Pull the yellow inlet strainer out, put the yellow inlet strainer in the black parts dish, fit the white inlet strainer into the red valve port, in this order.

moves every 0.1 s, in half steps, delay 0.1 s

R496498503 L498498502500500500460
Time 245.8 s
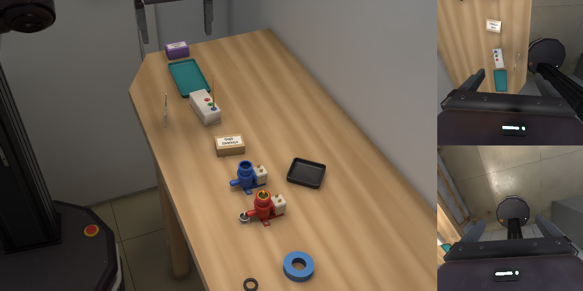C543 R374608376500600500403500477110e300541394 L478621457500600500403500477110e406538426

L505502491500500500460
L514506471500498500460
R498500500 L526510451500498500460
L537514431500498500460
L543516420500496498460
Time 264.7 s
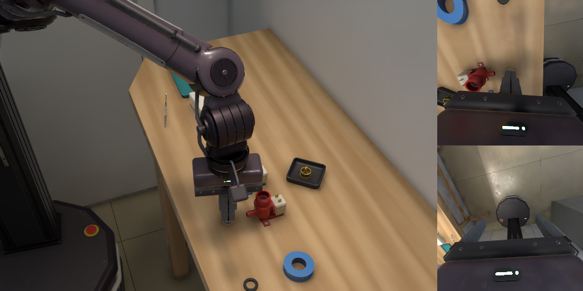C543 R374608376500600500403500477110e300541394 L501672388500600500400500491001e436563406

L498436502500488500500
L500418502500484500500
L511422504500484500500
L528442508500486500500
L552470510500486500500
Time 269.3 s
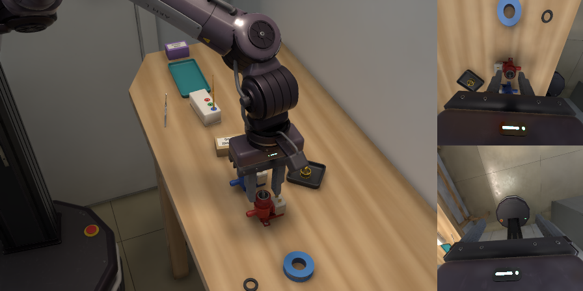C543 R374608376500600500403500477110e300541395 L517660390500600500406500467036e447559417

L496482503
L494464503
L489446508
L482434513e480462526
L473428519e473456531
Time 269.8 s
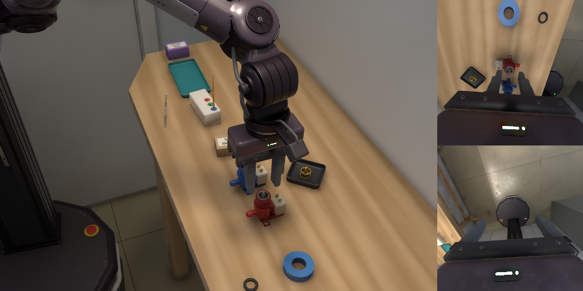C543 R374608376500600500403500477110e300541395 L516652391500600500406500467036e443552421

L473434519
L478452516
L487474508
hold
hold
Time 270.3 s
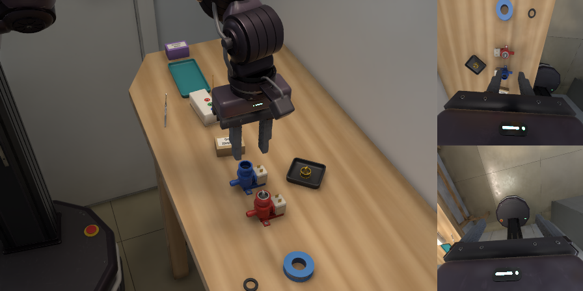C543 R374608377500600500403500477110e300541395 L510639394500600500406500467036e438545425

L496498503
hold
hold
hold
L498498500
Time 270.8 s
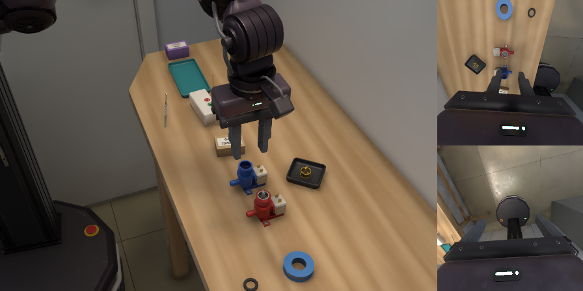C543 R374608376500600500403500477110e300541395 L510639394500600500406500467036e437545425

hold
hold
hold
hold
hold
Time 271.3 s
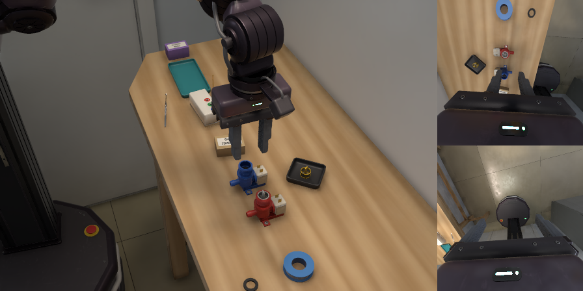C543 R374608376500600500403500477110e300541395 L510639394500600500406500467036e437545425

hold
hold
hold
hold
hold
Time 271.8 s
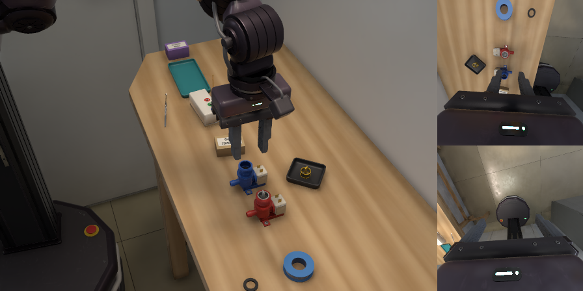C543 R374608376500600500403500477110e300541395 L510639394500600500406500467036e437545425

done
